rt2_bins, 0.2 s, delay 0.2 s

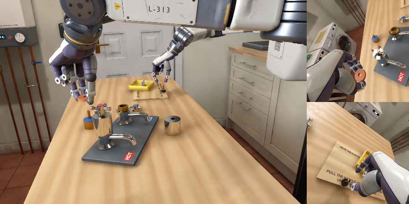R 566 -180 70, 1 0 -100, 100 9 1, 15, tips 15 25 124, 16 68 126, 6 43 73, -10 41 65, -22 40 58. L 649 446 203, 0 0 -100, -77 64 0, 27, tips 15 -24 124, 24 -66 125, 6 -66 126, -10 -43 56, -22 -42 51. Base. Camera 412 912 368, 17 -92 -35, -99 -16 -4

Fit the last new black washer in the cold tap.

0 128 128 128 128 128 128 214 128 128 128 128 128 128 128 128 128 128 128 128 129 127 129 128 128 128 128 128 128 223 128 128 128 128 128 128 128 128 128 128 128 128 128 128 128 128 128 128
